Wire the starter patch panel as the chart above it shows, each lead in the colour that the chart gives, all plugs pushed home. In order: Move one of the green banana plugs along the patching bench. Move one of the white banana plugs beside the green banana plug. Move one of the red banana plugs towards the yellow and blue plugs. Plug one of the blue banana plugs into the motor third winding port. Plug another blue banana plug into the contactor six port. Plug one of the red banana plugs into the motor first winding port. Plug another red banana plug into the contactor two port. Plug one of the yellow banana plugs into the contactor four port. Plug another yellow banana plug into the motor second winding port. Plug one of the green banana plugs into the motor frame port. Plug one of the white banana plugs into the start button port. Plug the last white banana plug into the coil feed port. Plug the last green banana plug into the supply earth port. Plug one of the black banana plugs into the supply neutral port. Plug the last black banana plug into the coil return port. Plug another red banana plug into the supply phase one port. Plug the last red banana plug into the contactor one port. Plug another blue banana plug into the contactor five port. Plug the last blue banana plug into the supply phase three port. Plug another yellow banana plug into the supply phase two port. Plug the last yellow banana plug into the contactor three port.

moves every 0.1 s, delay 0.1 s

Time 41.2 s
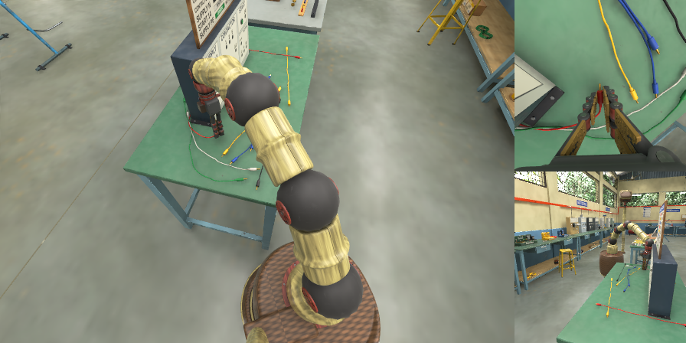C558 R453689415507599489556487418012e495579337 E483558

R499506499500499500500
hold
hold
hold
hold
hold
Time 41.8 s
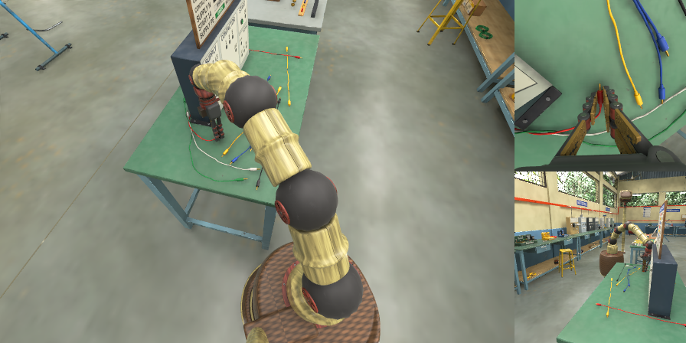C558 R452692415507599489557487419012e495580337 E483558

R501498499500500500515
R501498499500500500509
hold
hold
hold
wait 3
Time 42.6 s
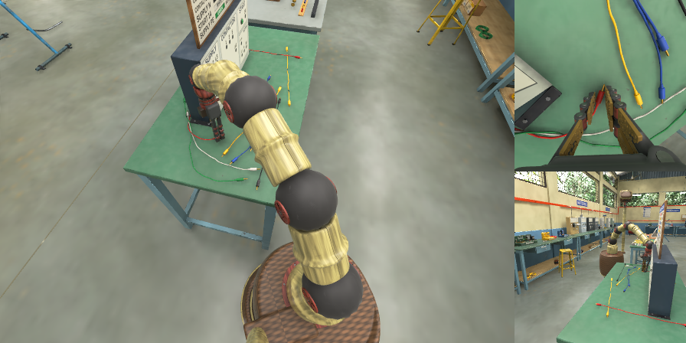C558 R452692415507599489557487419021e495580337 E483558

hold
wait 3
R502486499
R502473498500501501500
R506456495501505501500
R513451488501511501500
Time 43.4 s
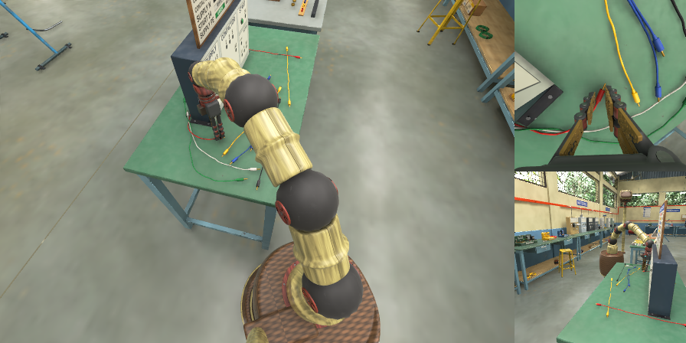C559 R453686414507599490556488418021e497575334 E483558

R525458477501522500500
R535472467501532500500
R541483462502538500500
R541485462502539500500
R541486462502538500500
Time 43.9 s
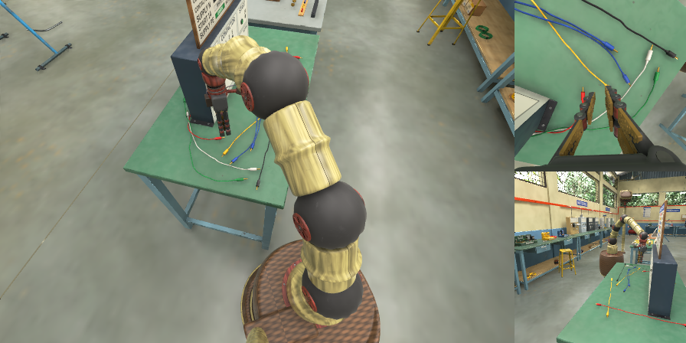C558 R467670401501600492512492401021e510555318 E483558

R540486463502538499500
R541486463502538499500
R541487462501538499500
R541486462501538498500
R541486463501538497500
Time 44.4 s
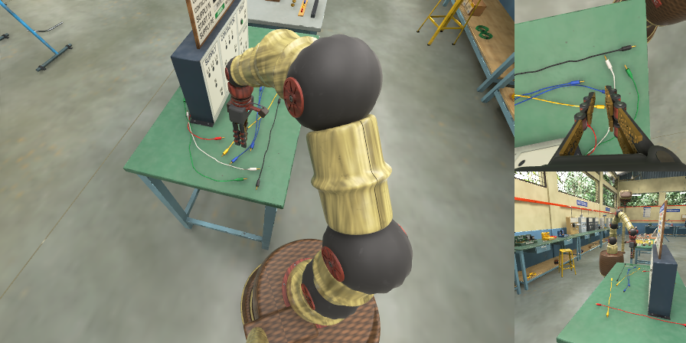C558 R487664383496600497448496415021e524541297 E483558

R540486464501537497500
R537488466501535497500
R531490471500529498500
R524492479500522498500
R517494486499515498500
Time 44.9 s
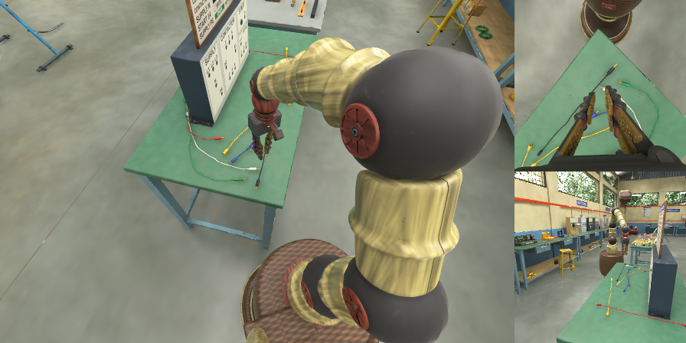C558 R504658367498600501409499458021e532535279 E483558

R511495491499509498500
R506497494499505499500
R504497496500503500500
R503498498500502500500
hold
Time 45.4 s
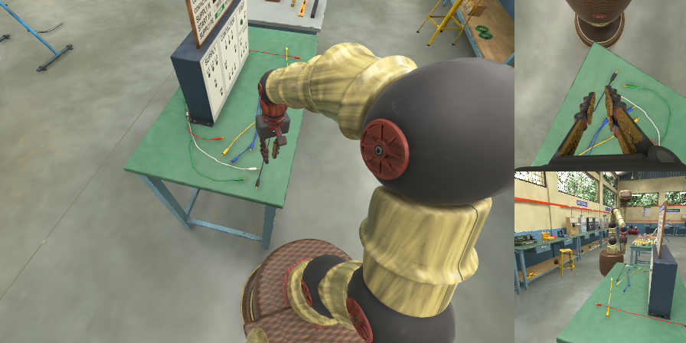C558 R508657363500600501404500471021e533534275 E483558

hold
hold
R501498499 B500497503
B499486514
B499471529
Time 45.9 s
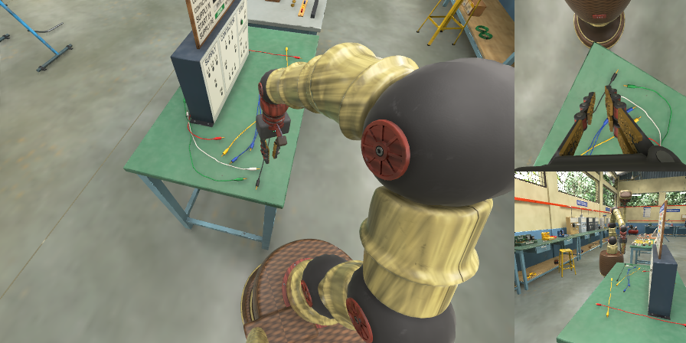C558 R508657363501600500404501471021e535534276 E483558

B499457542
B499447552
B499442558
B499441559
B499446554
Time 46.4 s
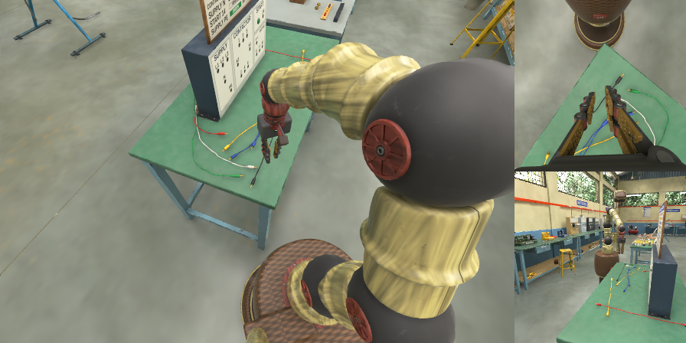C558 R508657363500600500404500472021e535534277 E483558

B499455544
B499468531
B500483516
B501492507
B503492505
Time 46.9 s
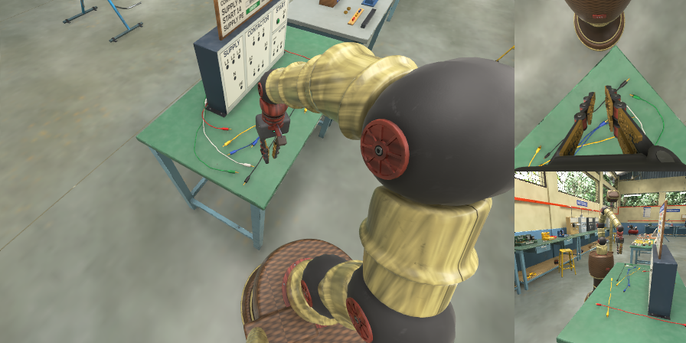C558 R507657363500600500404500471021e531535276 E483558

B506485510
B510478515
B513470521
B516464525
B518458530
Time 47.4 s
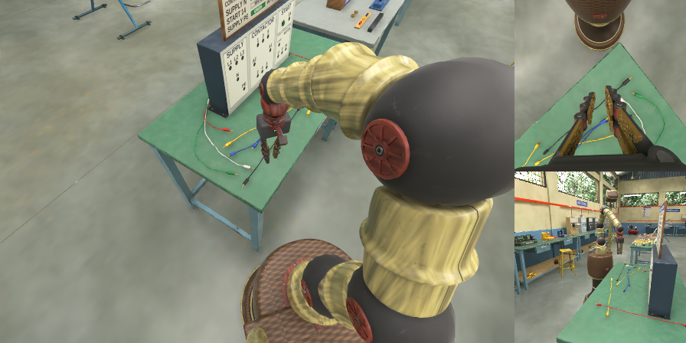C558 R509657363500600500404500471021e535534278 E483558

B521452534
B523446538
B526442541
B528438544
B530435546
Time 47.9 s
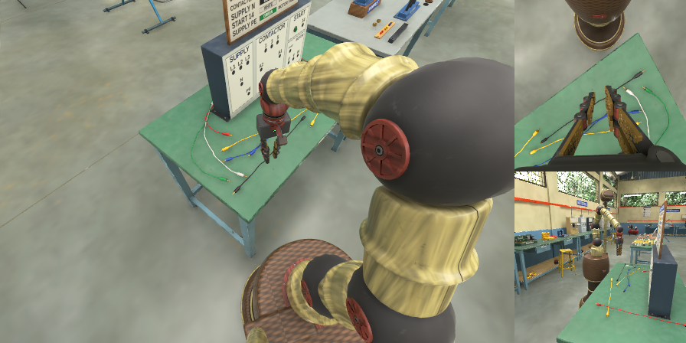C558 R508657363500600501404501471021e535534279 E483558

B530432548
B531430549
B532429550
B532429550
B532430549
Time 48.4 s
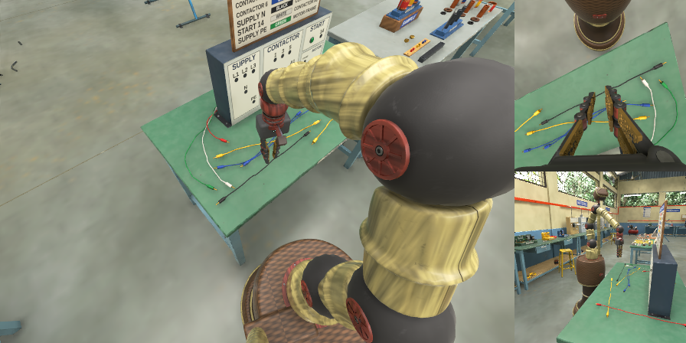C558 R508657363500600501404501471021e535534278 E483558

B531431548
B530433547
B529436546
B527440543
B525444540
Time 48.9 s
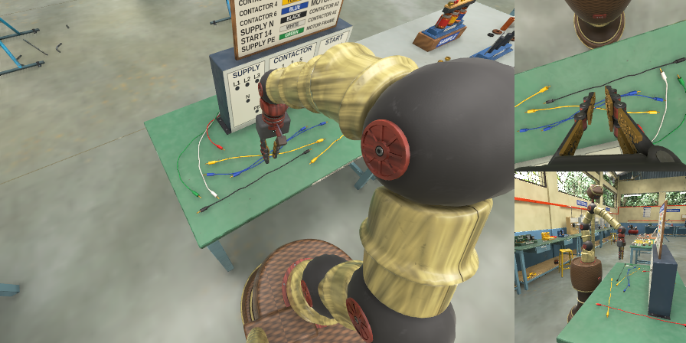C558 R508657363500600500404500471021e535534277 E483558

B523448536
B520454532
B517460528
B515466524
B512473519
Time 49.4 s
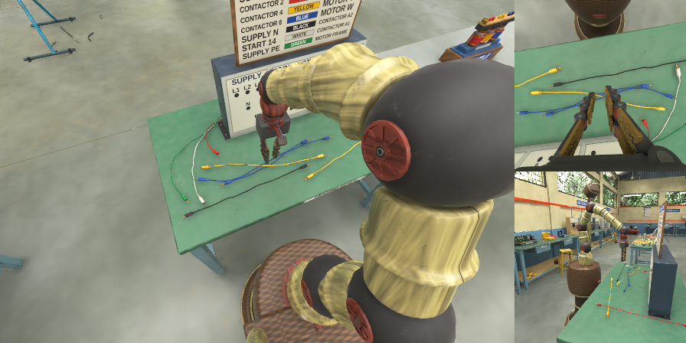C558 R508657363500600500404500471021e534534276 E483558

B508480514
B505487509
hold
hold
hold
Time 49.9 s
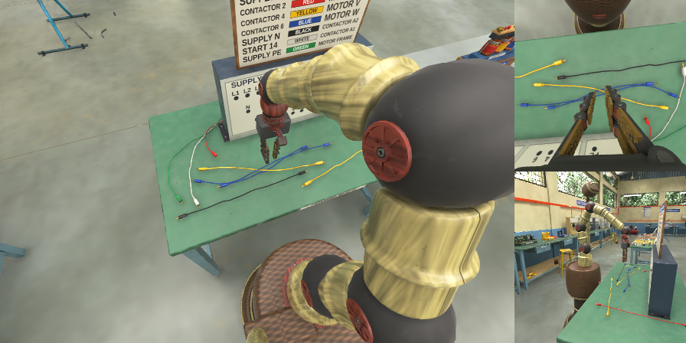C558 R508657363500600500404500471021e532534275 E483558

hold
hold
hold
E495493
E482474
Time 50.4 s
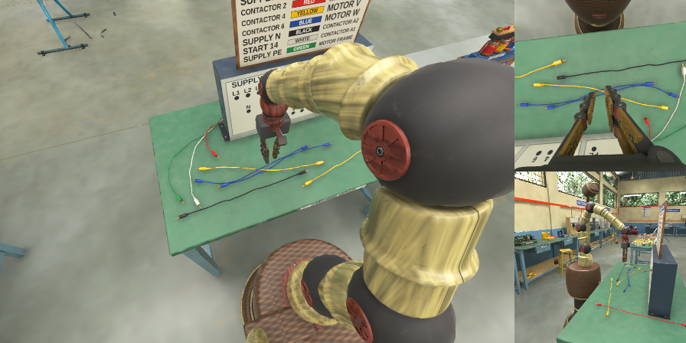C558 R508657363500600500404500471021e533534275 E483558

E468455
E463448
E472461
hold
hold
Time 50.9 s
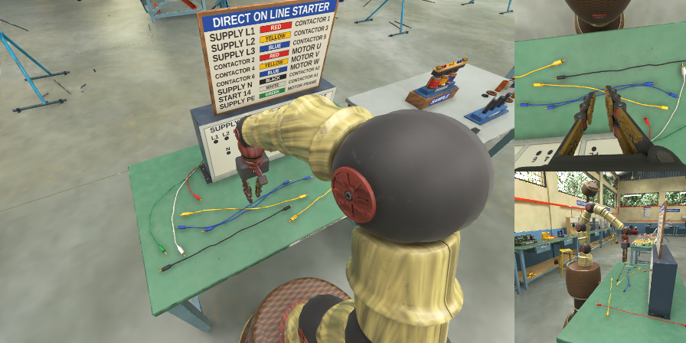C547 R490661361500600500409500459021e527538278 E475547

hold
hold
hold
hold
R497500498501494500521
R492503496501486501500
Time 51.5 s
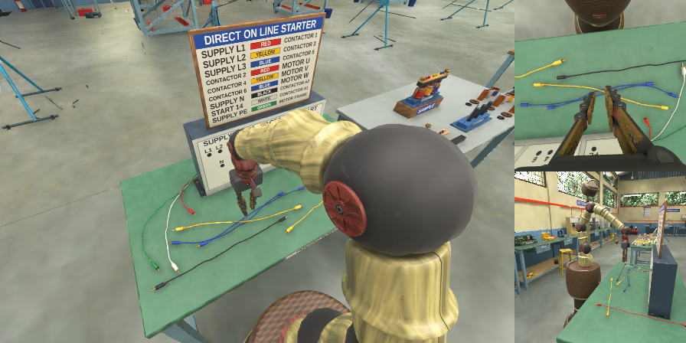C546 R488662361500600501410501455021e526539278 E475546

R485506494502477502500
R481507493502471502500
R478508491502467503500
R477509491502464503500
R477509491502463504500
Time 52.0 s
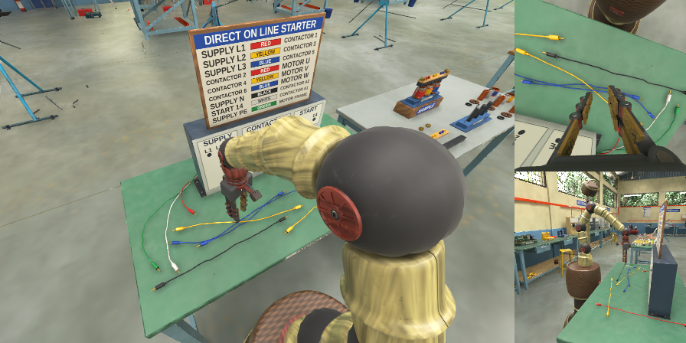C546 R478666357496600503444501417041e524539278 E475546

R476509491501463504500
R476509490501464505500
R476509490500464505500
R476509490500464504500
R474511490499464504500
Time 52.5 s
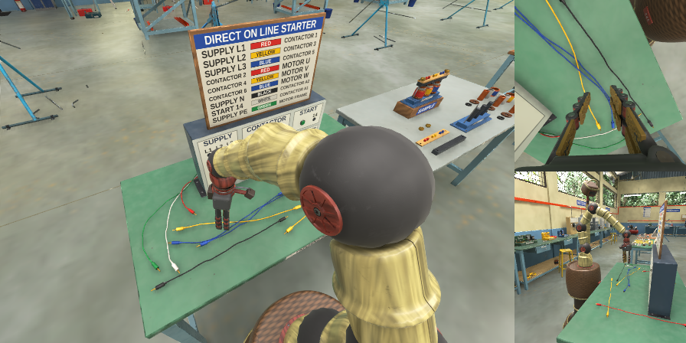C546 R465671353489599500505500400042e520541282 E475546

R469516488499466504500
R466519487499471504500
R469519488499481503500
R476516491499490502500
R485511493500496501500
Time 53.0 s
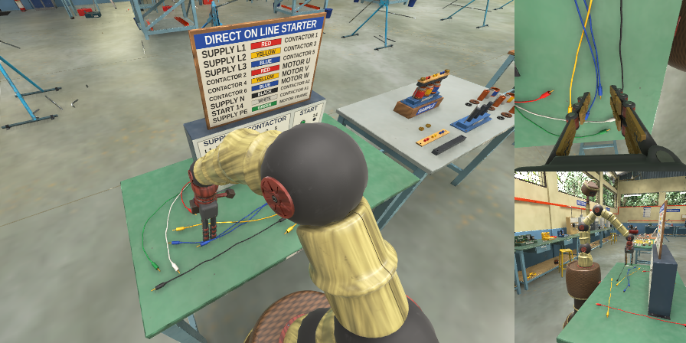C546 R450681347487599492546499411042e511546289 E475546

R491506495
R495503497
R497502498
hold
R501499500500500501500
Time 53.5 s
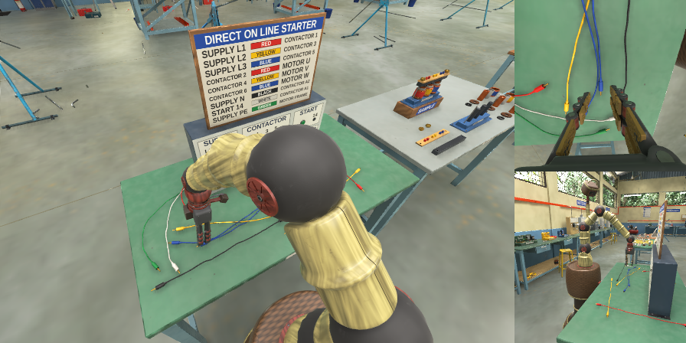C546 R446684346487599493547500412042e508547290 E475546

hold
hold
R501498499
hold
hold
R506510501500501500479
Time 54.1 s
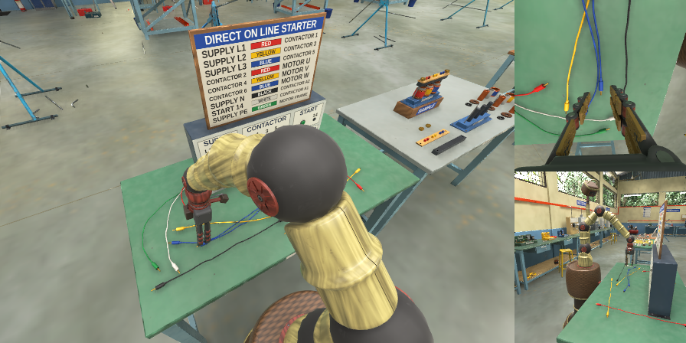C546 R446684346486599493547500412042e509547290 E475546

R510520502500503500500
R511527502
R507524502500502500500
R505520500
R502514500
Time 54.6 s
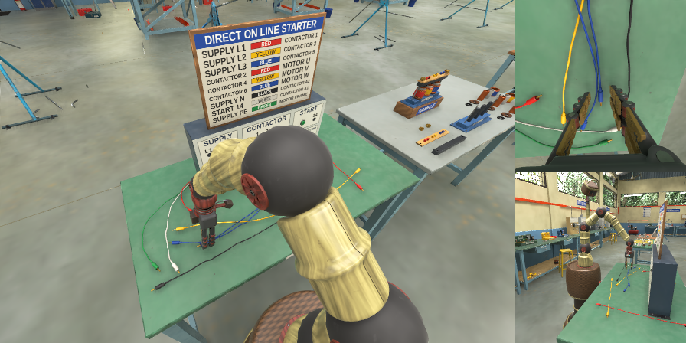C546 R449694347486599493544499410036e506551296 E475546

R502506499
R501501500
R500501501501500501485
hold
hold
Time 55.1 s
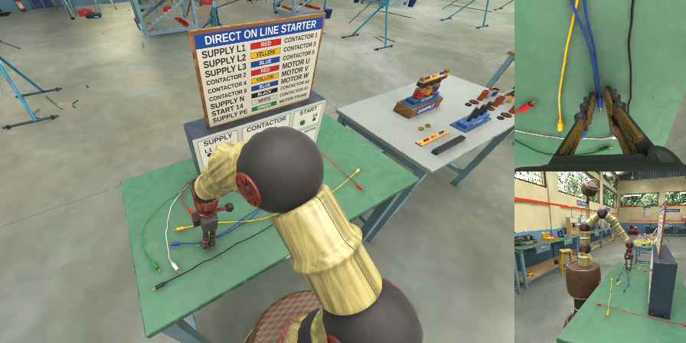C546 R449697347486599493543499410017e505552297 E475546

hold
hold
hold
hold
R501500500500500500500
hold
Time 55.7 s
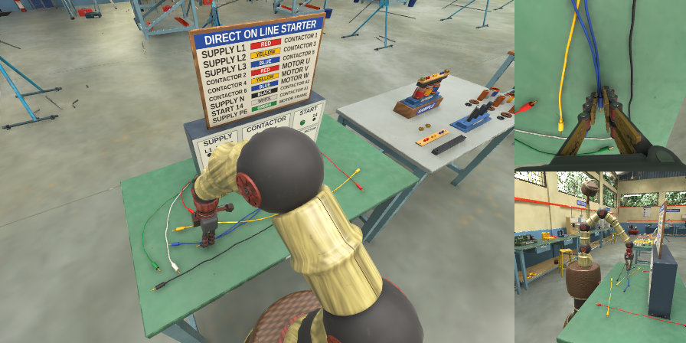C546 R449697347486599493543500410012e505552297 E475546

hold
R503487500
R507474503500502501500
R519466513500506501500
R534470523499511500500
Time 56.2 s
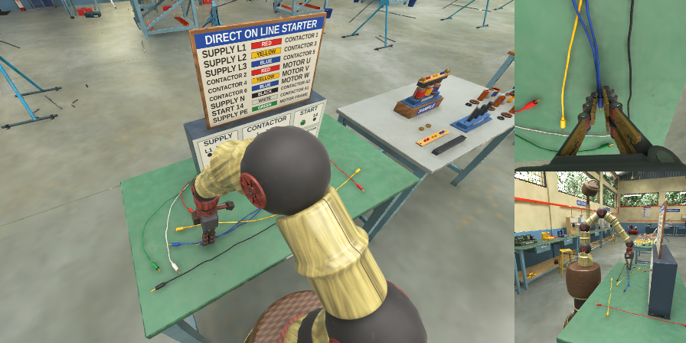C546 R451691348485599493542500409012e510548293 E475546

R546480534499516500500
R552489540499518499500
R554495541500519499500
R554495542500519499500
R555495541500519499500
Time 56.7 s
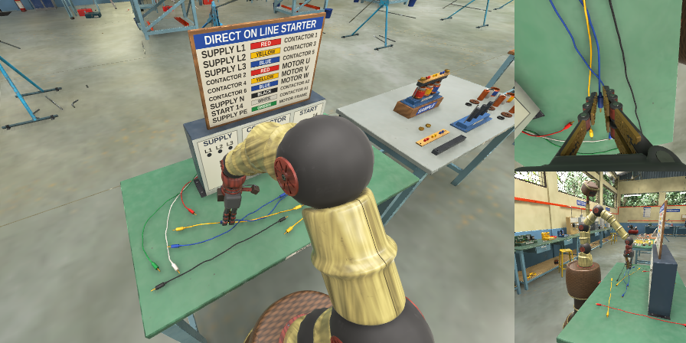C546 R474684366483598496514499401012e520547296 E475546

R555494541500519499500
R555495541500520499500
R555494542500520499500
R555495542500519499500
R555495542500519500500
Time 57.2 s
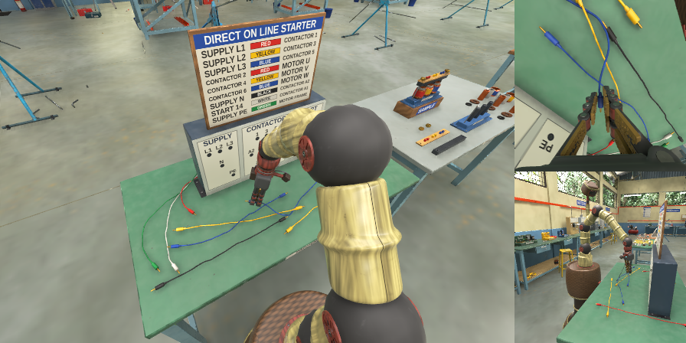C546 R501681386482598501481497402012e528549305 E475546

R555495542500519500500
R555495541500519500500
R555495541500519499500
R554494542501520499500
R554494541501520499500
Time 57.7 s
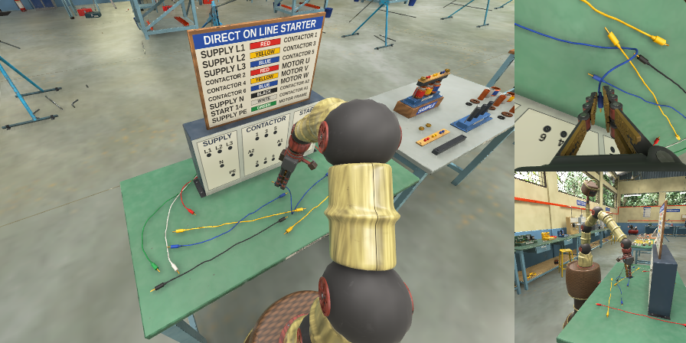C546 R529679407482598505450496413012e538554317 E475546

R554495541501519500500
R554495541500519500500
R554495542500520500500
R553495542501519500500
R551496543501518500500
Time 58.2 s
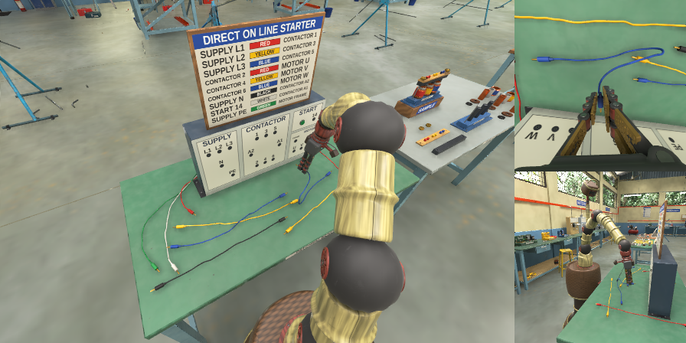C546 R556677428484598510424494435012e549563330 E475546

R543500546501516499500
R533504549501513499500
R516508545
R504508536
R495505524
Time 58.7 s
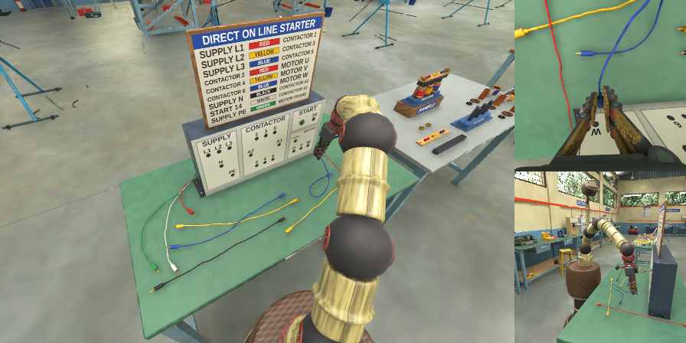C546 R573680451486598513413494452012e556579345 E475546

R493501515
R494499508
R496499505
hold
hold
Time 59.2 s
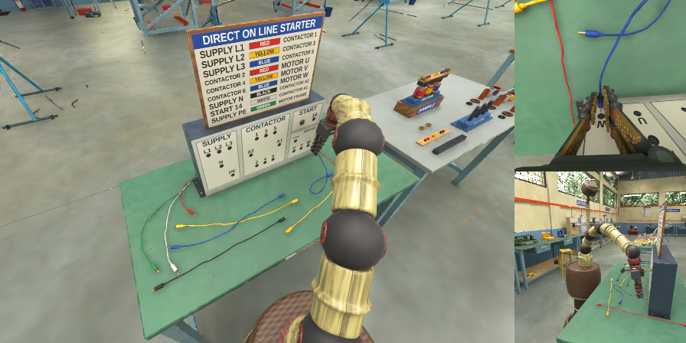C546 R571681457487598514412495452012e556583349 E475546

hold
hold
hold
hold
hold
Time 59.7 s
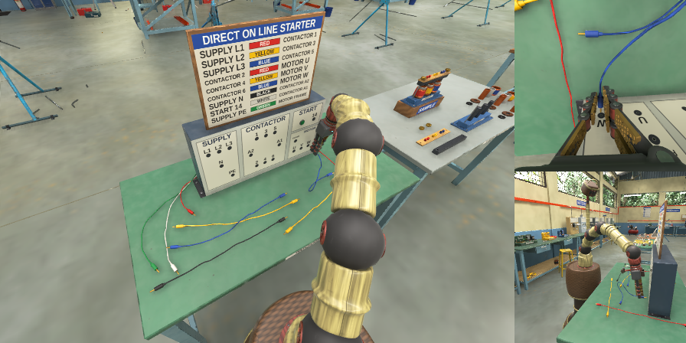C546 R571681457487598515412495452012e556583349 E475546

hold
R499497498
R498497498
hold
R499498498
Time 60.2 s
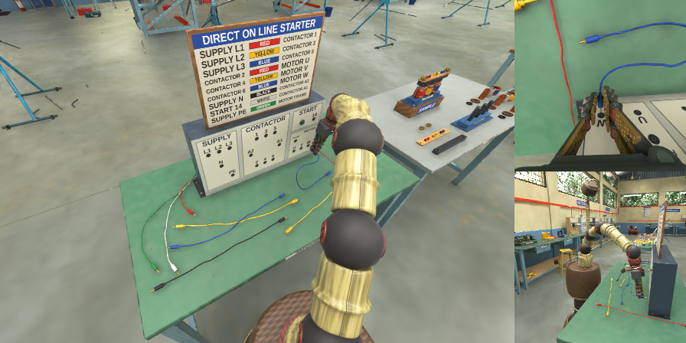C546 R571681457487598515412495452012e556583348 E475546

hold
hold
hold
hold
hold
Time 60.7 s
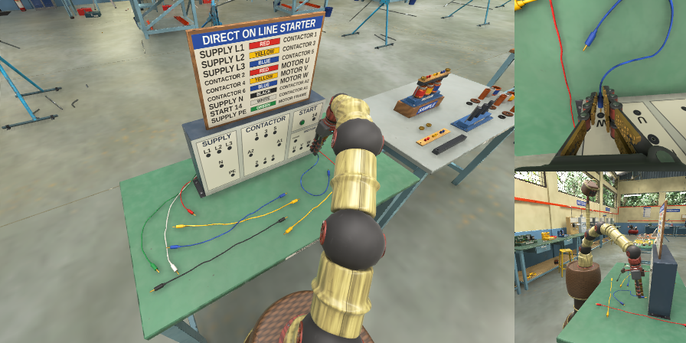C546 R571681457487598515412495452012e556583348 E475546

hold
hold
hold
R499498499
R499499500
R498499502
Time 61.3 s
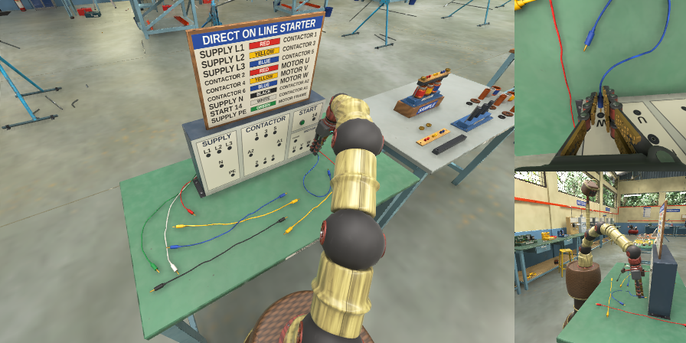C546 R571681458487598515412495452012e556583349 E475546

R498499503
R497498503
R497498503
R497498503
R497498503
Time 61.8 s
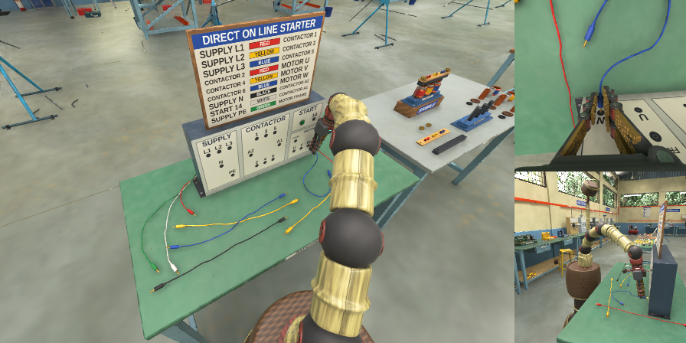C546 R570681460487598514412495452012e555585350 E475546

R497498503
R497497503
R497496504
R497496505
R497495505
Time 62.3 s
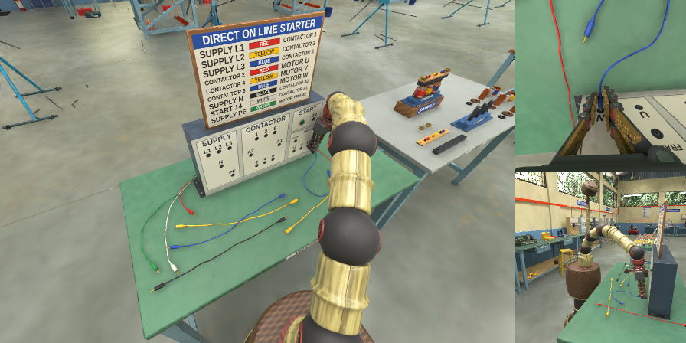C546 R568682462487598514413495452012e555588352 E475546

R497495505
R496495506
R496495507502501500500
R495495508
R495495507
